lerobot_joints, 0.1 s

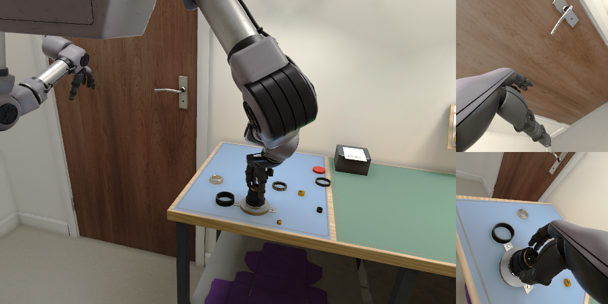R joints -44 39 114 46 -32 -27, 233 -369 67, 0 -1 -100, 85 53 -1, 54, tips 15 12 124, 24 81 125, 5 81 125, -11 40 66, -27 38 59. L joints -13 8 128 -11 -68 2, 419 353 252, 17 30 -94, -98 -2 -18, 96, tips 15 12 123, 26 -105 124, 5 -106 125, -16 -106 122, -40 -102 103. Torso joints 699. Base. Camera -592 -474 544, 89 21 -40, 25 -97 5
{"right_j1.pos": -43.7, "right_j2.pos": 38.6, "right_j3.pos": 114.3, "right_j4.pos": 46.1, "right_j5.pos": -32.0, "right_j6.pos": -27.1, "right_grip.pos": 56, "right_thumb_x.pos": 14.7, "right_thumb_y.pos": 12.3, "right_thumb_z.pos": 124.4, "right_index_x.pos": 23.6, "right_index_y.pos": 81.0, "right_index_z.pos": 125.2, "right_middle_x.pos": 5.0, "right_middle_y.pos": 81.3, "right_middle_z.pos": 125.2, "right_ring_x.pos": -11.3, "right_ring_y.pos": 40.1, "right_ring_z.pos": 65.7, "right_little_x.pos": -27.1, "right_little_y.pos": 37.7, "right_little_z.pos": 59.3, "left_j1.pos": -13.0, "left_j2.pos": 8.1, "left_j3.pos": 127.5, "left_j4.pos": -11.3, "left_j5.pos": -68.0, "left_j6.pos": 1.7, "left_grip.pos": 100, "left_thumb_x.pos": 15.0, "left_thumb_y.pos": 12.0, "left_thumb_z.pos": 123.1, "left_index_x.pos": 25.9, "left_index_y.pos": -105.4, "left_index_z.pos": 124.4, "left_middle_x.pos": 5.0, "left_middle_y.pos": -106.2, "left_middle_z.pos": 125.3, "left_ring_x.pos": -16.1, "left_ring_y.pos": -106.3, "left_ring_z.pos": 121.7, "left_little_x.pos": -39.7, "left_little_y.pos": -102.0, "left_little_z.pos": 103.2, "t1.pos": 698.9, "forward.pos": 0.0, "left.pos": 0.0, "turn_left.pos": 0.0}

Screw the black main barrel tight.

{"right_j1.pos": -38.3, "right_j2.pos": 46.2, "right_j3.pos": 111.3, "right_j4.pos": 72.0, "right_j5.pos": -43.3, "right_j6.pos": -60.5, "right_grip.pos": 56, "right_thumb_x.pos": 14.8, "right_thumb_y.pos": 11.7, "right_thumb_z.pos": 124.4, "right_index_x.pos": 23.9, "right_index_y.pos": 81.2, "right_index_z.pos": 125.2, "right_middle_x.pos": 5.0, "right_middle_y.pos": 81.5, "right_middle_z.pos": 125.2, "right_ring_x.pos": -11.5, "right_ring_y.pos": 40.1, "right_ring_z.pos": 65.8, "right_little_x.pos": -27.4, "right_little_y.pos": 37.9, "right_little_z.pos": 59.1, "left_j1.pos": -13.0, "left_j2.pos": 8.1, "left_j3.pos": 127.5, "left_j4.pos": -11.3, "left_j5.pos": -68.0, "left_j6.pos": 1.7, "left_grip.pos": 100, "left_thumb_x.pos": 15.0, "left_thumb_y.pos": 12.0, "left_thumb_z.pos": 123.1, "left_index_x.pos": 25.9, "left_index_y.pos": -105.4, "left_index_z.pos": 124.4, "left_middle_x.pos": 5.0, "left_middle_y.pos": -106.2, "left_middle_z.pos": 125.3, "left_ring_x.pos": -16.1, "left_ring_y.pos": -106.3, "left_ring_z.pos": 121.7, "left_little_x.pos": -39.7, "left_little_y.pos": -102.0, "left_little_z.pos": 103.2, "t1.pos": 698.8, "forward.pos": 0.0, "left.pos": 0.1, "turn_left.pos": 0.0}
